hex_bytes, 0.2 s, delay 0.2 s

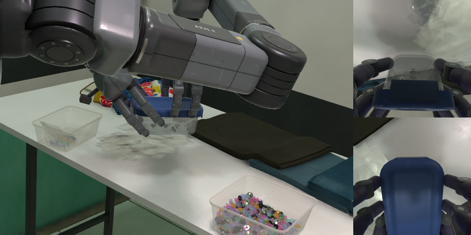R 53 472 1347, 0 100 1, 22 0 -98, 91, tips 22 -55 176, 22 55 176, -22 55 176, -22 -55 176. L -17 517 1330, 65 74 15, -22 0 97, 60, tips 22 42 175, 22 -38 175, -22 -44 175, -22 47 175. Camera 626, 4 36 93, 99 -10 0

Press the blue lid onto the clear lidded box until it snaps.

8097FC81F8008008007FA800800800800800800800800800800800800800800800800800800B3B8008008008008007F38008008008008017EF
